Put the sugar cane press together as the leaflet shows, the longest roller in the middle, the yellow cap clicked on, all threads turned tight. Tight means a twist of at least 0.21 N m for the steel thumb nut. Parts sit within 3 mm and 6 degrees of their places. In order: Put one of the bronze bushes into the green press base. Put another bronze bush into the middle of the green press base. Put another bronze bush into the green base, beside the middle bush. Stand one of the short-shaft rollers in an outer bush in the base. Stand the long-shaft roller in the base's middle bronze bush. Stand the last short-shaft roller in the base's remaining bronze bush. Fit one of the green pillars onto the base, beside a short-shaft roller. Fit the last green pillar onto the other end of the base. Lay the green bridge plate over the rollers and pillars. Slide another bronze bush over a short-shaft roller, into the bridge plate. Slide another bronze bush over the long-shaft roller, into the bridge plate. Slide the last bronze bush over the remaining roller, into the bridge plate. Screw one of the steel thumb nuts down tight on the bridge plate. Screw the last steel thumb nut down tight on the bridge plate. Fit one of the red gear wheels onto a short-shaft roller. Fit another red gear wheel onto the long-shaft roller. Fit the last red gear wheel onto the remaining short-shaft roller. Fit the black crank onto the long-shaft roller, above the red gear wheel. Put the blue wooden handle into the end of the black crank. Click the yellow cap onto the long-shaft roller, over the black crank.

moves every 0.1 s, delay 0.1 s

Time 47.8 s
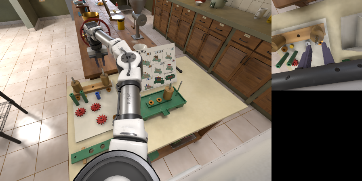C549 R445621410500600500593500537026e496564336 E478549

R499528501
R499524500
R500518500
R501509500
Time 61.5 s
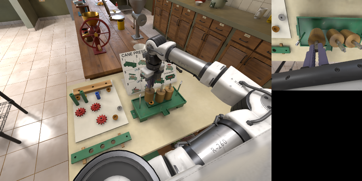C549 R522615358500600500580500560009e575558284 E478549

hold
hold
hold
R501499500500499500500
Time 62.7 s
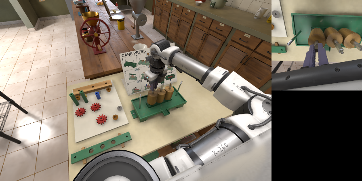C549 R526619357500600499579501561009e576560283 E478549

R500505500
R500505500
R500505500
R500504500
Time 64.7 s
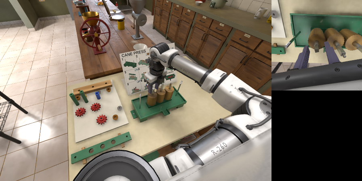C549 R526622358500600499579501561040e576561283 E478549

R477476502500501500500
R457484505500503500500
R443492507500504500500
R440496507500504500500
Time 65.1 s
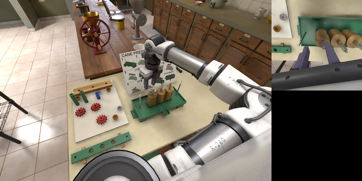C549 R517613359500600499580501560040e572557288 E478549

R440497506500504500500
R441499507500504500500
R441501507500504500500
R441503507500504501500
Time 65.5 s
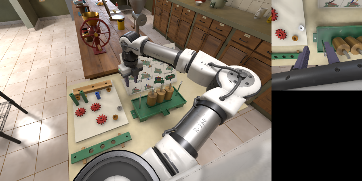C549 R493612361500600499584500555040e561553303 E478549

R441506507501504501500
R441509507501504501500
R441512507501504500500
R443515507500504500500e455510530
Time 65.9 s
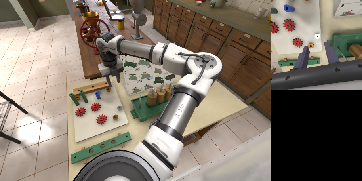C549 R469615364500600499587500550040e545553317 E478549

R443518506500503500500
R444521506500504501500
R444521507501504501500
R445521507501504500500
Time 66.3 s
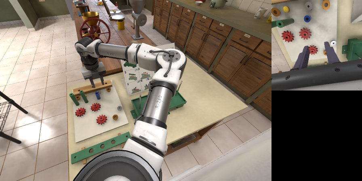C549 R445622367500600499589500545040e526557329 E478549

R446521506501504500500
R450522506501504501500
R461520505
R473516503500502500500
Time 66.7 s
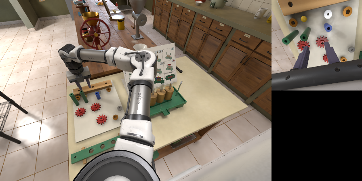C549 R424631370500600500592500540040e506563335 E478549

R486509502
hold
hold
hold
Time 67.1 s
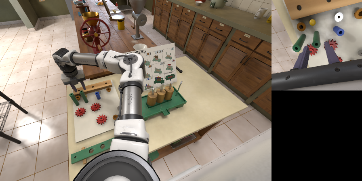C549 R416636371501600500592500538040e498565336 E478549

hold
R500506500
R499514500
R499519500
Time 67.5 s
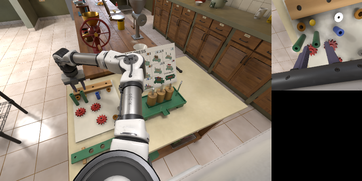C549 R416636371500600500592500538040e499566336 E478549

R499519500
R500516500
R500512500
R500506500
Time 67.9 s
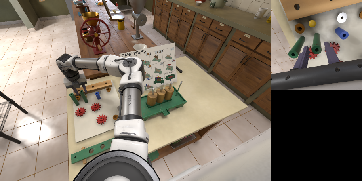C549 R416643370500600500592500538040e498569336 E478549

hold
hold
R500500500500500501460
hold
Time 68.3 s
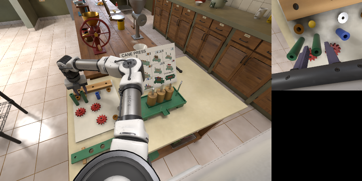C549 R416645371500600500592500538040e498570336 E478549

R500500500500500500500
hold
hold
hold
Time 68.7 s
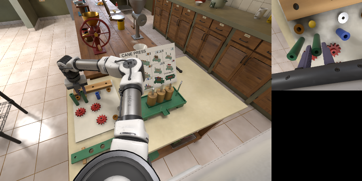C549 R416645371500600500592500538023e498570336 E478549

R500499500
R500489500
R503477499
R516467497
R531465494
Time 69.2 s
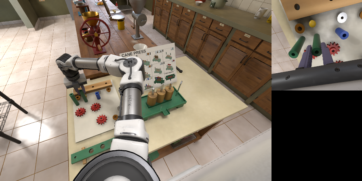C549 R416641370500600500592500538023e499568336 E478549

R542468491
R547472489
R550475488
R551476489
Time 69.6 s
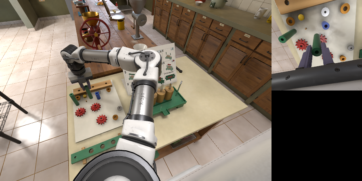C549 R431628367500600500592500538023e514560333 E478549

R551476489e547488480
R550476489e546489477
R550476489e543489475
R550476489
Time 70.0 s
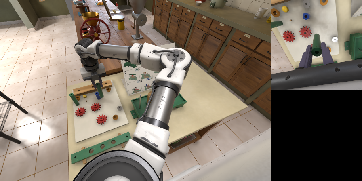C549 R452619363499600500592500538023e534555325 E478549

R551475489
R550476489
R550476489
R550476489
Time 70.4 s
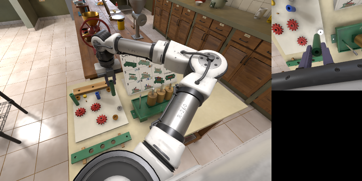C549 R472609358499600500592501538023e550550312 E478549

R551476489
R550477489
R550480489500500499500
R547486490
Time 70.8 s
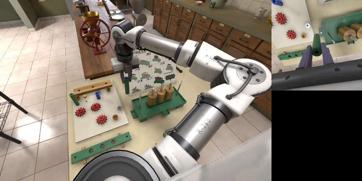C549 R493599353499600500592501538023e563547297 E478549

R535497492
R521507496
R508508499
R502504500
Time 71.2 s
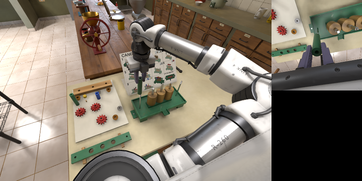C549 R507597350500600500592500538023e570548287 E478549

hold
hold
hold
R500501500
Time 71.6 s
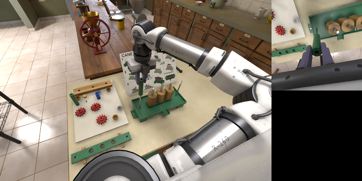C549 R508598350500600500592500538023e571549286 E478549

R500503501
R500504501
R500505501
R500505500
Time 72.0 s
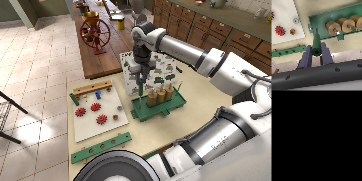C549 R508600350500600500592500538023e571549286 E478549

R500505500
R500505500
R500505500
R500505500
